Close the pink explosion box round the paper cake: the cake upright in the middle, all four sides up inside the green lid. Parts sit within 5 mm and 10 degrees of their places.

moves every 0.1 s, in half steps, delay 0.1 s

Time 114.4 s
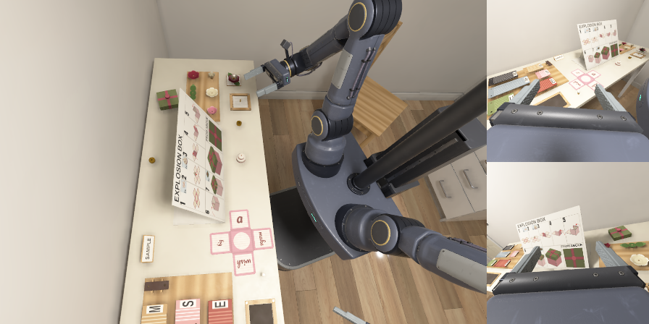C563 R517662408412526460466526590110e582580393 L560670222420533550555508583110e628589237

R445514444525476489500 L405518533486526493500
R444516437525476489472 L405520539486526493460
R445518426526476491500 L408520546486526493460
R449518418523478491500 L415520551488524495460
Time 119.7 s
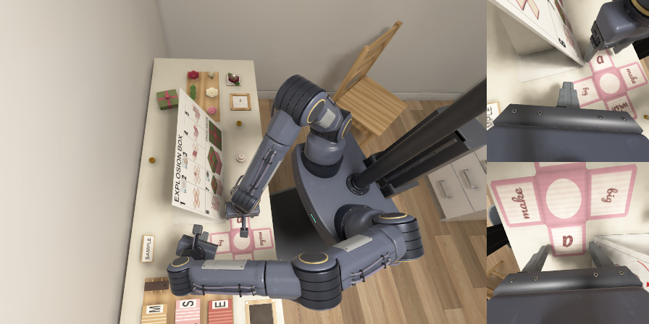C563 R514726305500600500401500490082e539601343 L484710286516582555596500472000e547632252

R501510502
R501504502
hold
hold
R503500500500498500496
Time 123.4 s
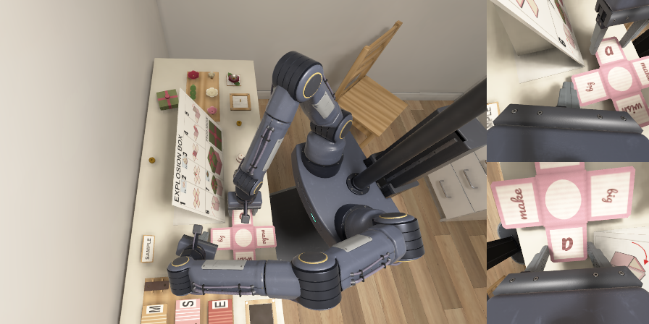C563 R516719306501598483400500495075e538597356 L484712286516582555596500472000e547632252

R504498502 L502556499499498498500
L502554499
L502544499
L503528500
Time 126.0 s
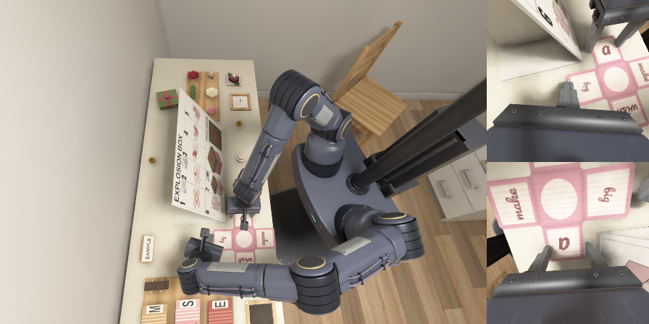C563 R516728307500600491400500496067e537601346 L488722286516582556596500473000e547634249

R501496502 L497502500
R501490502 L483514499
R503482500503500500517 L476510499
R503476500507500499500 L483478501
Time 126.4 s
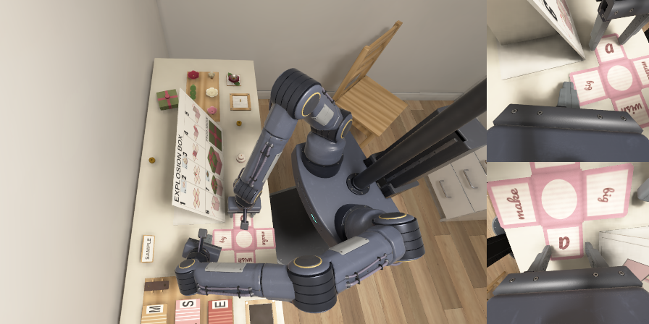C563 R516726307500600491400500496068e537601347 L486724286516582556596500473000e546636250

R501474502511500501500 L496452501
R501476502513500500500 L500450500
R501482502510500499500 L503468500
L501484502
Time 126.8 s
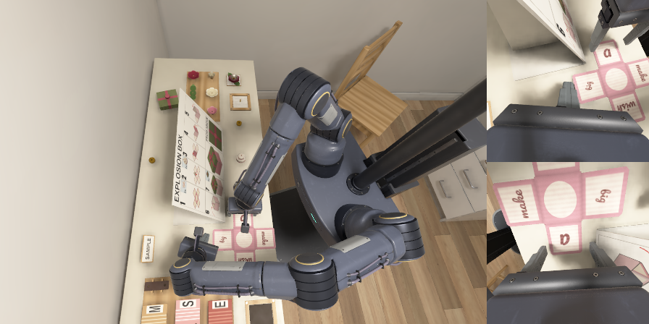C563 R516721307500600499400500496085e541598345 L484716285515582555596500473000e546635251

R502496499
L501498502
hold
L503498500
hold
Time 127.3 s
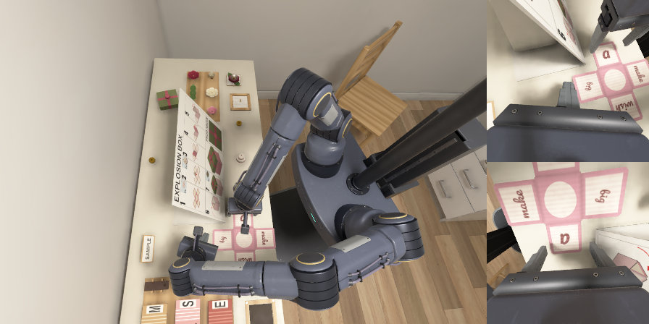C563 R516721307500600500400500496085e542598345 L484714286516582555596500473000e546634251

R504504502
R507516502501498502500
R508526501
R507530499
R504526502
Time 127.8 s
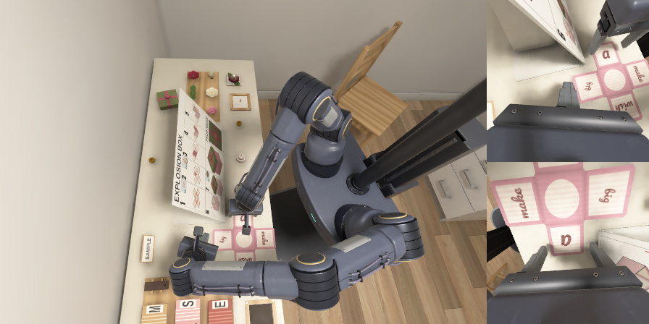C563 R517724307500600500400500495085e541600342 L484714286515582555596500473000e546633251

R501518502
R501510502
hold
R503504500
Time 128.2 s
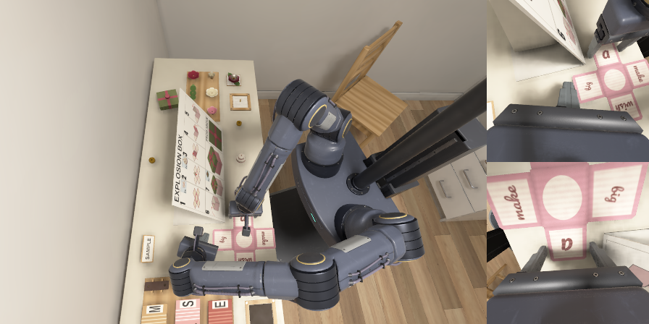C563 R517728307500600500400500495084e540602340 L484714286515582555596500473000e546633251

hold
hold
R503504500500500500497
hold
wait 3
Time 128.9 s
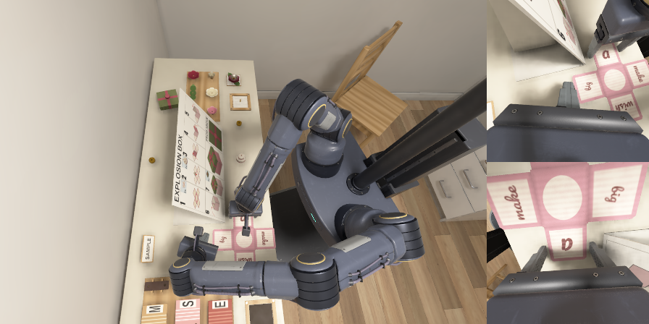C563 R517728307500600500400500496081e540602340 L484714286515582555596500473000e546634251

R501504502500500500497
hold
R501504502500500500497
hold
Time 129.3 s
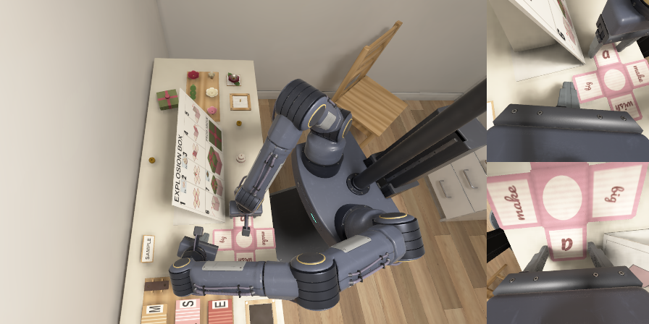C563 R517728306500600500400500496076e540602340 L484714286515582556596500473000e546634251

R504504502500500500497
hold
hold
R501504502503500500500
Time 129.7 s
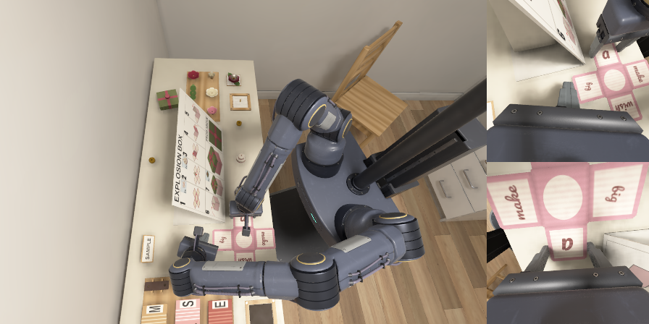C563 R517728306500600500400500496075e540602340 L484714286515582556596500473000e546634251

R501502502510500502500
R501502502518500503500
R501500502524500501500
R501500502520500502500
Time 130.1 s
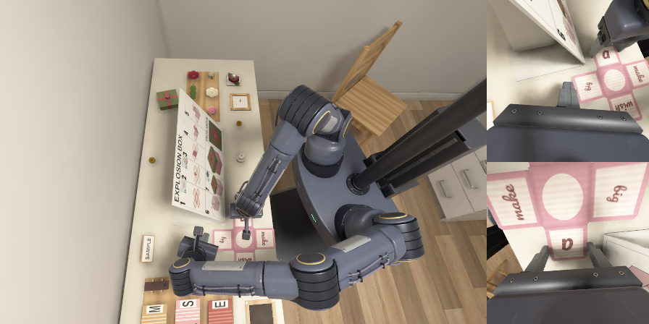C563 R517728306500600509400500496075e542603337 L484714286516582555596500473000e546634251

R501502502501500502500
R503502503482500500500
R503502503470500499500
R503502503465500499500
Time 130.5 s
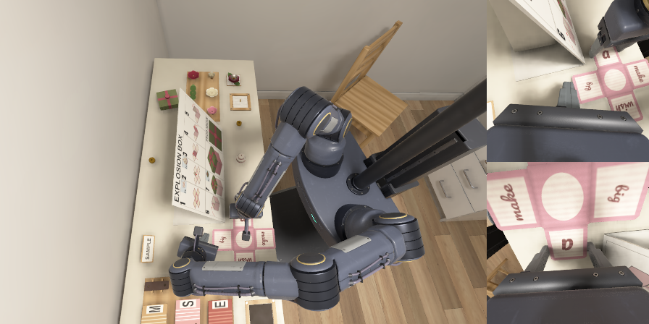C563 R517728306500600505400500496075e542603336 L484714286515582556596500473000e546633251

R501500502463500500500
R501498502462500498500
R501498502465500499500
R503498503467500499500
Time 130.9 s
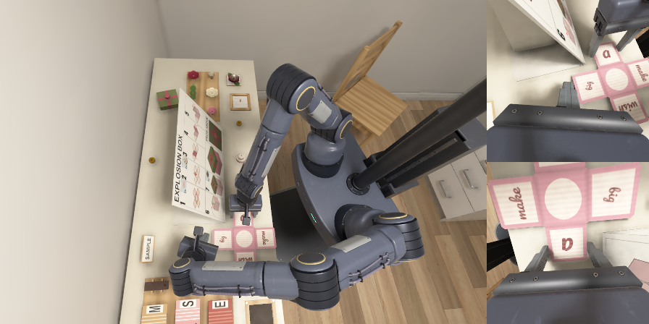C563 R517727306501598479400500496076e535601351 L484714286515582556596500473000e546633251

R501500504472500498500
R503498503480500498500 L503508500
R501492502497500500500 L506530500
R503482500510500499500 L509548498497498500500
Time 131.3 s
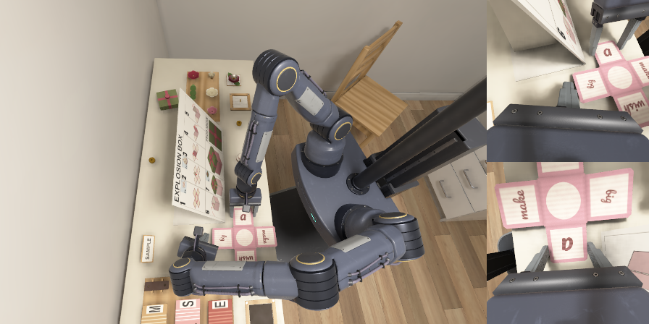C563 R517727307501593462400499496075e527604366 L484716286515582555596500473000e546634251

R502474499518500500500 L509550498
R502470499521500500500e539472462 L507538499
R502470499521500500500e534478466 L506520500
R501476502520500502500e528484471
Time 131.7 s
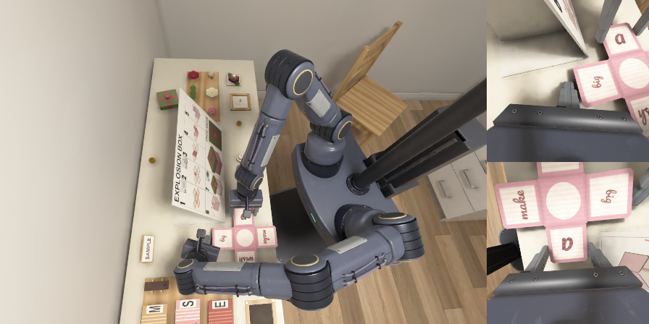C563 R517722307501597475400500495075e534599360 L485726285515582555596500474000e545638251

R501484502513500502500e519490479
R503492500506500500500
hold
hold
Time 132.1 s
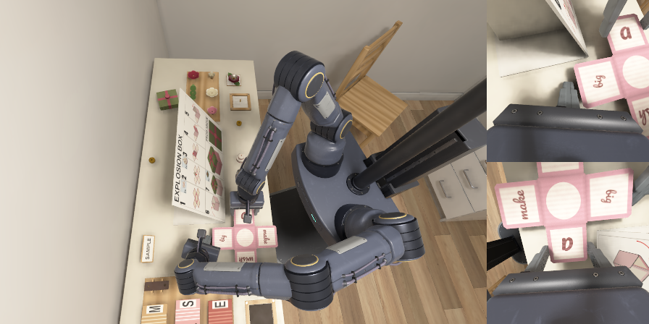C563 R517719307501599483400500495075e539596356 L485726285515582555596500474000e545638251

hold
hold
R500498500496500501500 L508500501
R500500500493500501500 L514500501503500500500
R501506502
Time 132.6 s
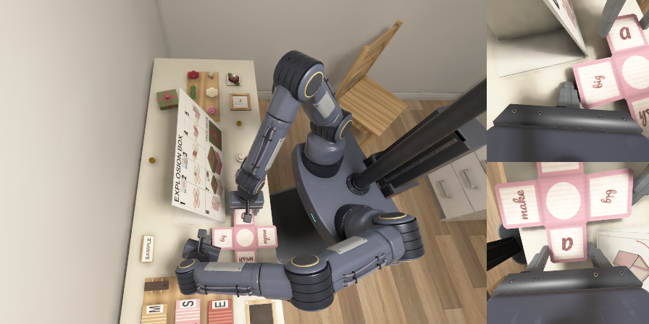C563 R517719307500598481400500495075e538596356 L486726285515582555596500474000e545638251

R500514500500500500500 L506498500
R500526500506502500500
R502532499506502500500 L506496500
R502528499506500500500 L506494500
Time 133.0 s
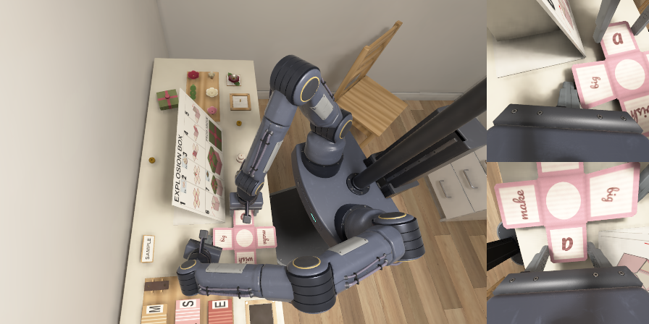C563 R517723307501598482400500496075e537598355 L487726285515582556596500474000e546637250

R501522502 L507490502
R501514502 L511482501
R501506502 L515474503
L520470502
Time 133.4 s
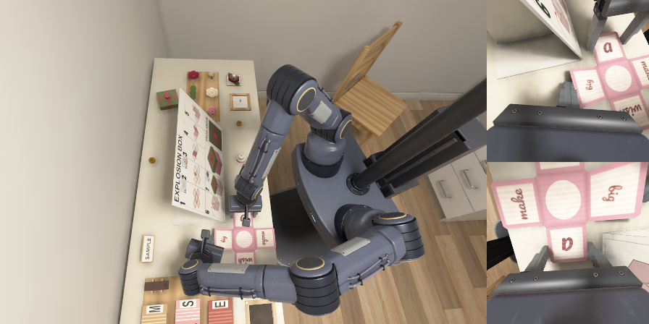C563 R517728306501599484400500495075e535601350 L489723285515582556596500474000e547635249

L527470501
L533470498
L539472493500498500500
L542482488500488500500
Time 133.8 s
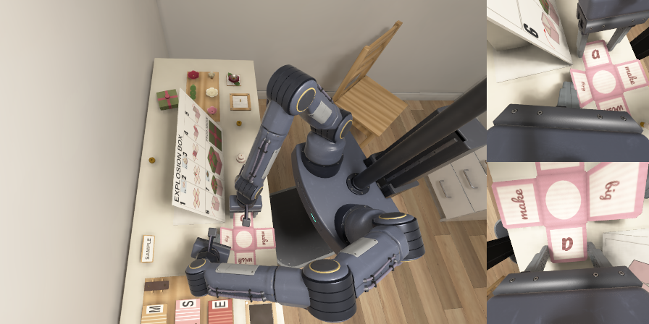C563 R517728306501599484400500495075e535601350 L494717285515582556597500474000e551627247

L548488485500480500500
L554494486500474500500
L558498488500472500500
L560506491499472498500
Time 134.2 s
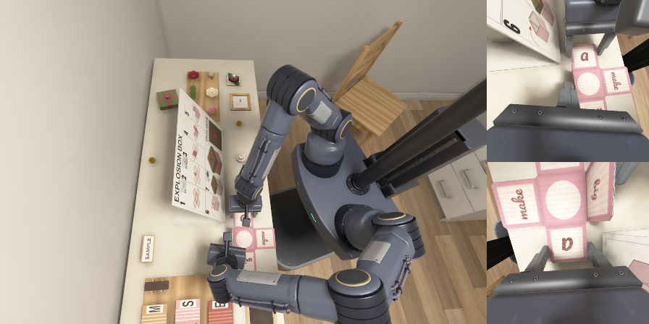C563 R517728306501599484400500495075e535601350 L505715282506582557599501489000e560617242

L560514496499474498500
L555522500500484500500
L548526501
L535526501
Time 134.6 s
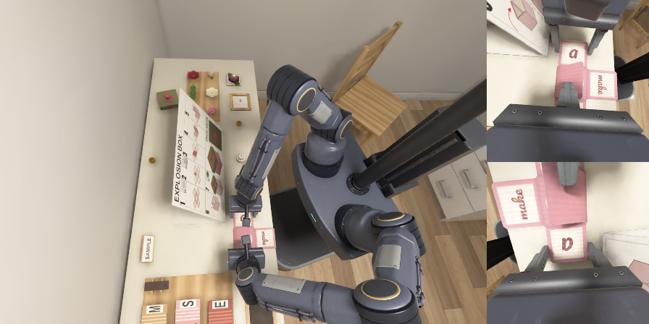C563 R517728306501599484400500495075e535601350 L517719281497582557600500505000e568611238

L524524503500500500500
L513514502
L503500500
L499478493
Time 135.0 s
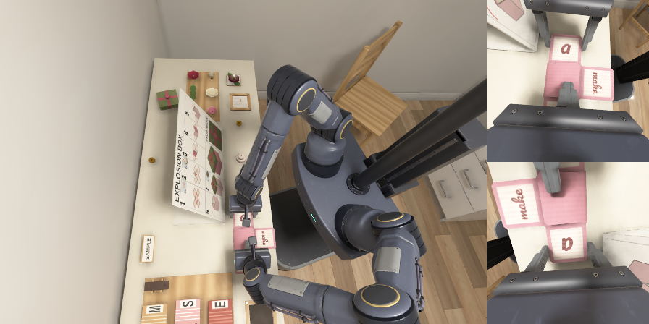C563 R517728306501599484400500495075e535601350 L521723281497582557600500505000e568612236

L497460481
L505456456
L518466440500498500500
L544484465500492500500
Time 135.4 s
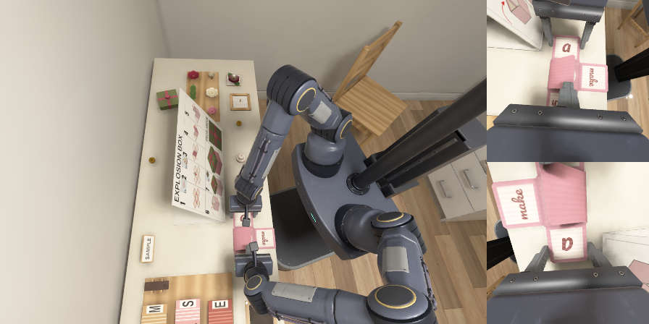C563 R517728306501599484400500495075e535601350 L521716275497582557600501505000e573608235

L570498506500484500500
L584506528500480500500
L586508530500478500500
R501492502 L581512536500478500500
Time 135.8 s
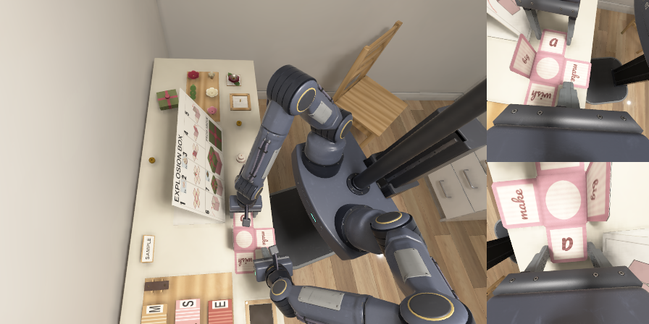C563 R517728306501599484400500495075e535601350 L536715275489582557598501517000e583602233

R501484502 L572518544500480500500
R501472502496500501500 L554528554502480499500
R501464502494500500500 L534534555502482499500
R501466502494500500500 L518534540499490498500
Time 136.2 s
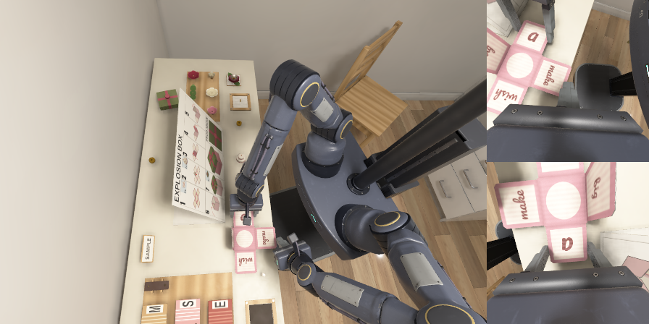C563 R517724306500598482400499495075e536599352 L549720285481582555595500532000e588602229

R501474502 L507530518500496500500
R501484502497500500500 L501518504500498500500
R503492500
L501500502
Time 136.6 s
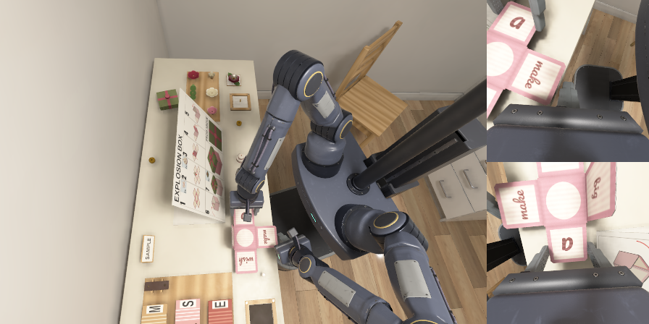C563 R517719306501598480400500495075e538597357 L551726288479582554593500536000e584611223

hold
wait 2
L496498501
R501500502 L490498501
R501506502
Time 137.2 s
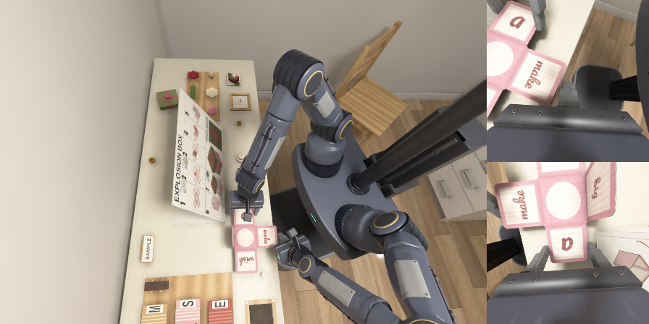C563 R517719306501598480400500495075e538596357 L550726288479582554593500536000e584611223

R501516502 L498500501
R501526502503500500500 L498498501
R501532502506500500500
R503528500506500500500 L497496500
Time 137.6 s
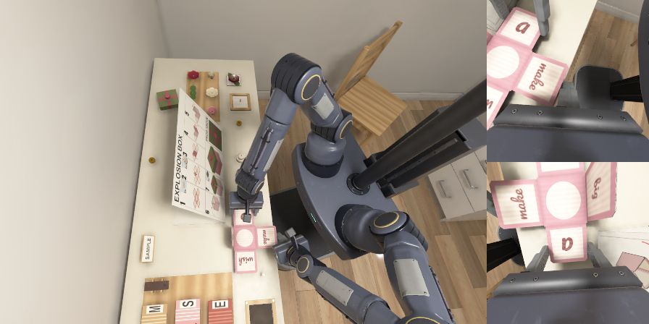C563 R517722307501598481400500496075e537598355 L549726288480582554593500536000e583610224

R503522500 L496492501
R501514502503500500500 L491482502
R501506502 L486474502
L482470500
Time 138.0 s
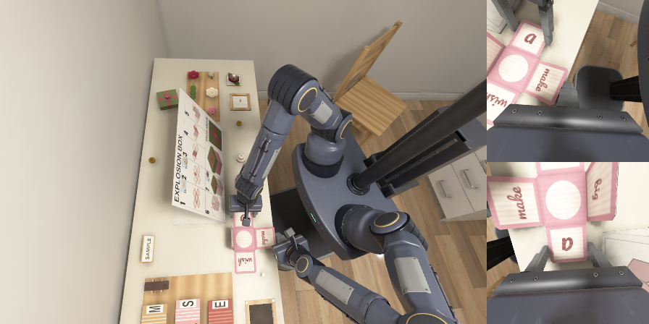C563 R517728307500599484400500496075e535601350 L548724288480582554593500536000e583608226

R503500500 L476470499
L471470496
L464474491498502501500e504484520
L459482485500510500500e492494515
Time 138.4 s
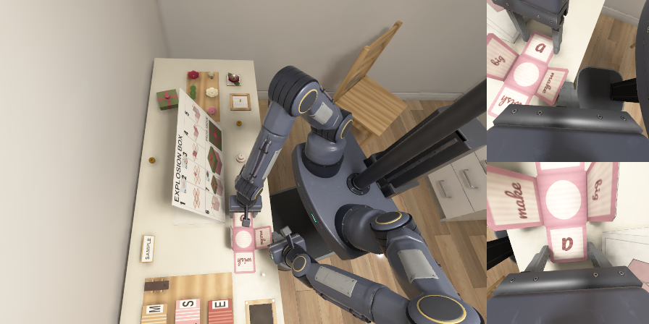C563 R517728307500599485400500496075e536601349 L543717288480582554593500536000e585601233

L456488482500520500500e477502517
L452494480500526500500e463510515
L448500482500530500500
L444508487500530500500
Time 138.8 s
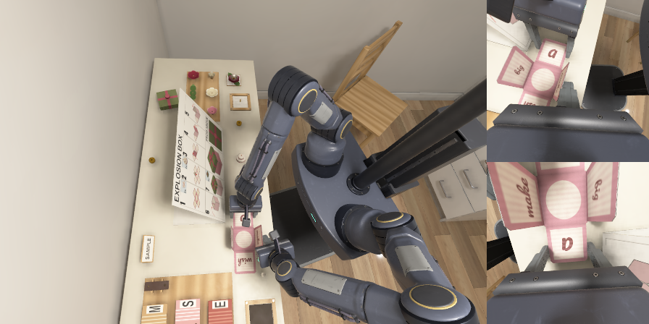C563 R517728306500599485400500496075e535601349 L533715284487582556597500523000e581601236

L444514490500526500500
L448522494498516501500
L455526496
L469526500
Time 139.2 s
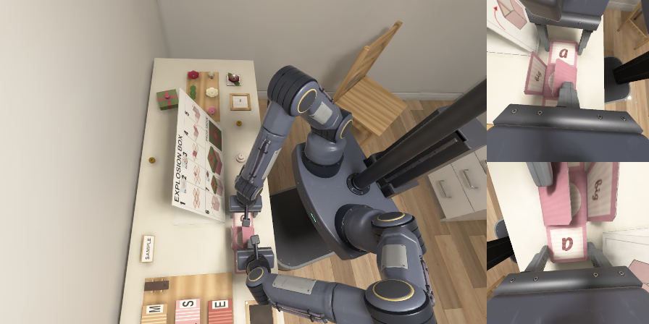C563 R517728306501599485400500496075e535601349 L521718281497582557600500505000e570608238

L480522501501500502500
L490514501
L499500498
L505478493
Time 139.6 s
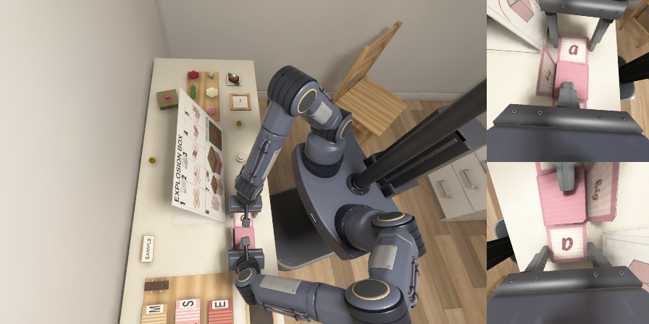C563 R517728306501599485400500496075e535601349 L516723281497582558600500505000e565613238

L509460482
L503458458
L504460439500500500526
L524454464503500500500
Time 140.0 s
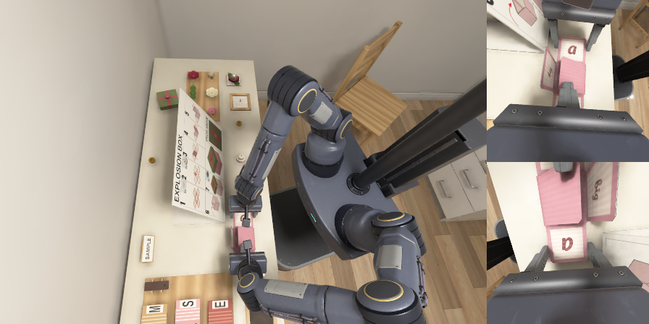C563 R517728306501599485400500496075e535601349 L516716276497582557600501505000e570609237

L550446500504500499500
L553454516504500499500
L536470511503500500500
L518484506
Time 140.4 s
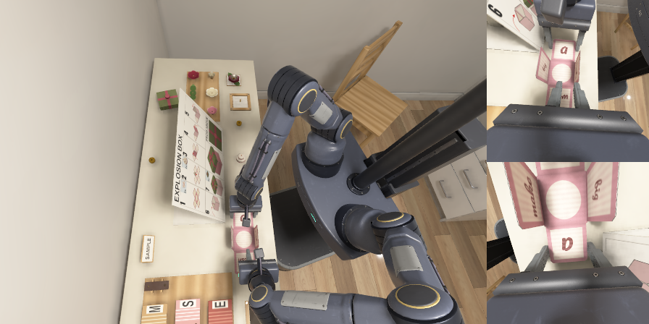C563 R517728306500599485400500496075e535601349 L524707273497580559600500505026e580602236

L505492503
hold
hold
hold
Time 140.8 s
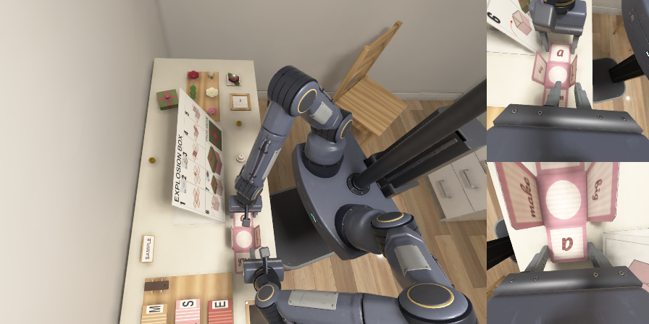C563 R517728306501599485400500496075e535601349 L526704273497580560600500505026e582600236

L511504517498500507500
L520510530496500514500
L522518539494500515500
L517524538495500512500
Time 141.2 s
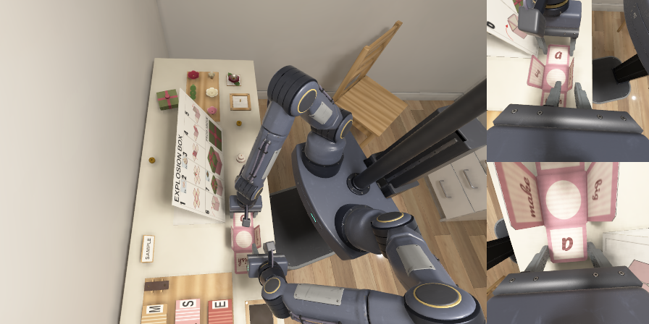C563 R517728306501599485400500496075e535601349 L529706277492581558600507505026e584599236

L509528532
L501526523
L499514514
hold
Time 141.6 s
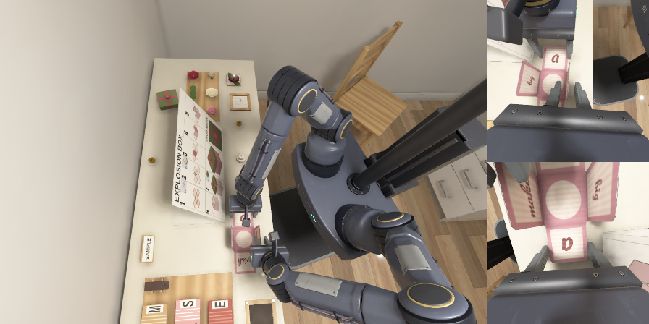C563 R517728306501599485400500496075e535601349 L530712283489581557599511504026e581601236

hold
L502500499500500500474
hold
hold
L501498502
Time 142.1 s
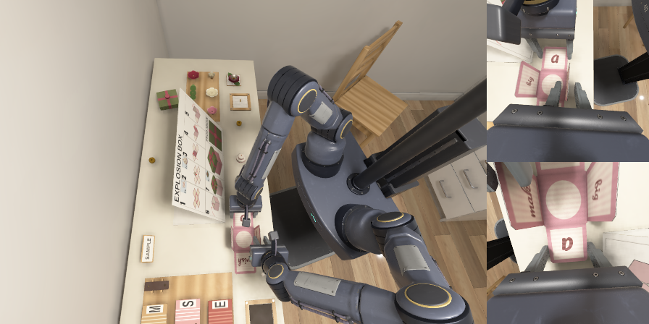C563 R517728306501599485400500496075e535601349 L530712283489581557599511505026e581601236

hold
hold
hold
hold
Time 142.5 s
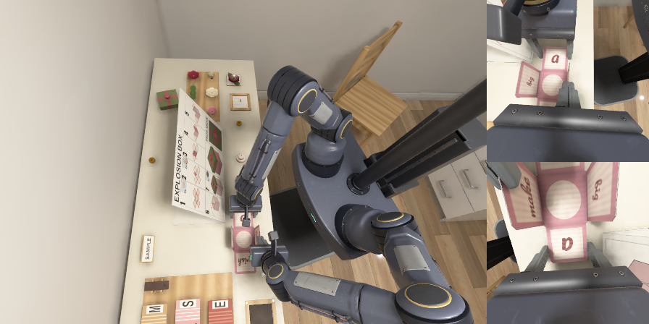C563 R517728306501599485400500495075e535601349 L530712283489581557599511505000e581601236

R501500502500500500513
hold
hold
hold
hold
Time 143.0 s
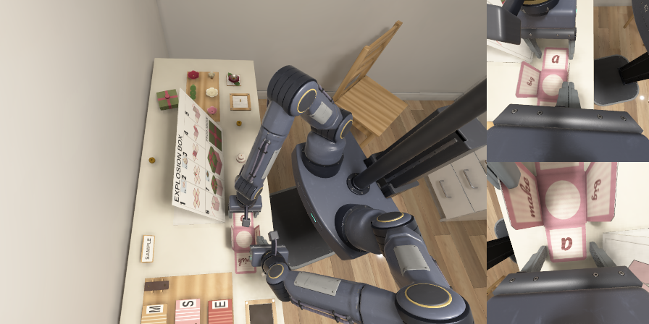C563 R517728306501599485400500495088e535601349 L530712283489581557599511505000e581601236

hold
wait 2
R503498503496500501500 L503498500503500500500
R501498504487500500500 L502496496508500501500
R501496507479500500500 L502494493515500503500
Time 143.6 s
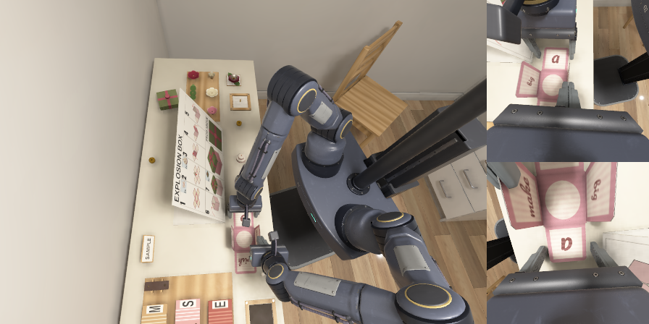C563 R517728307501599484400500495088e535601350 L530712283489581558599511505000e581601236

R501494510473500499500 L501494489523500502500
R501492510467500499500 L501494486527500501500
R501490510465500499500 L501494486527500501500
R501490510465500499500 L501496489523500502500
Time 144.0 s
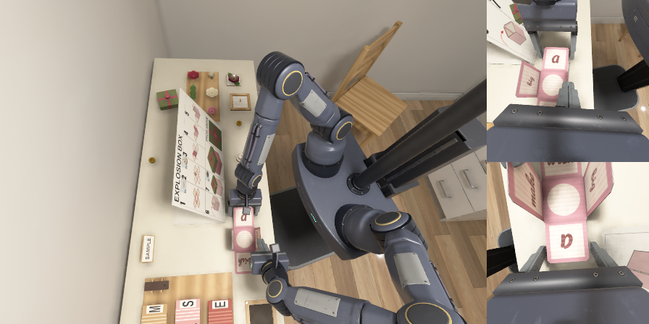C563 R517727308501594465400500496088e528603365 L530711281488571569599511506000e582607228

R501490510465500499500 L504496492517500501500
R501490510466500497500 L502498496511500501500
R500490513466500497500 L502498499
R499490511470500499460
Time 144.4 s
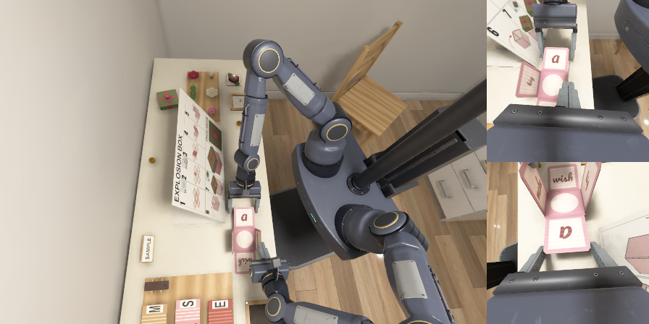C563 R517725310503582442400500495088e521615391 L530710278487561578599511508000e583612222

R501492510479500500460
R504494505487500500460
R506496500494500500500
R506498498499500498460
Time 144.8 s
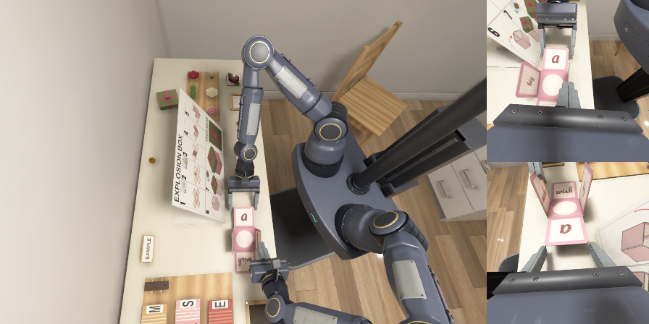C563 R517723311503571430400499495077e520627409 L530710278487561578599511508000e583612222

R505498496500500500460
R502500496500500500470
hold
hold
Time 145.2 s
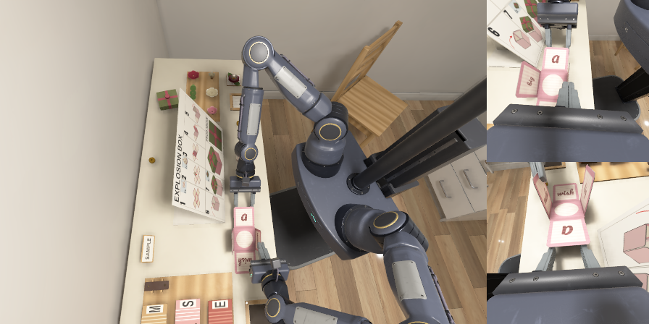C563 R517723311503571429400500495048e520627409 L530710278488561578599511508000e583612222

R503498500
hold
hold
hold
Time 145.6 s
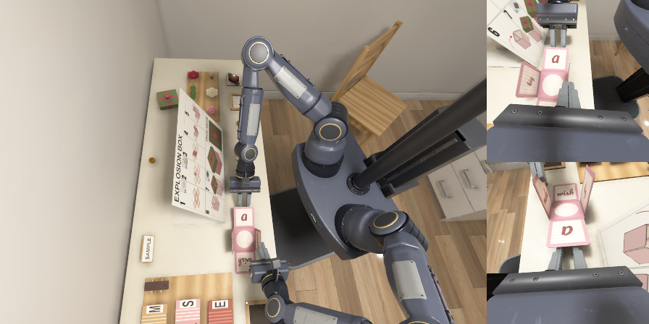C563 R517723311503571429400500495019e520627409 L530710278488561578599511508000e583612222

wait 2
R503500497 L503500503494500500500
R503500495 L501502507486500499500
R503498495 L500502513479500500500
R502498496500502500500 L501502517476500499500
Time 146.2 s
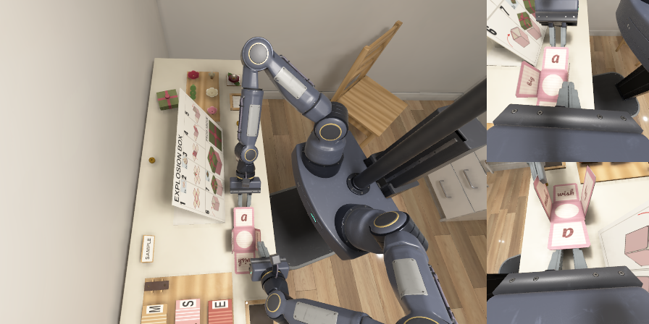C563 R518723310503571429400500495019e519627408 L530711279488566574599511507000e583610224

L501504517473500499500
R502498496 L502506514473500499500
R502496493 L502504512479500500500
R502490490 L501502507489500499500
